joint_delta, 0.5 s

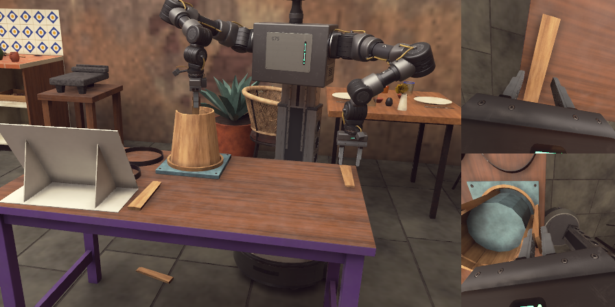R joints 116 35 -124 113 -69 17 46, 470 -284 981, -10 -5 -99, -88 -46 11, 13. L joints 90 54 -123 120 -60 -16 -12, 391 365 807, 0 0 -100, 28 -96 0, 54. Torso joints 740. Base. Camera 2023 632 1380, -85 -41 -33, -44 90 2

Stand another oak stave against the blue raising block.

R494493500486502500493487 L487497499491509493492500 B500500500
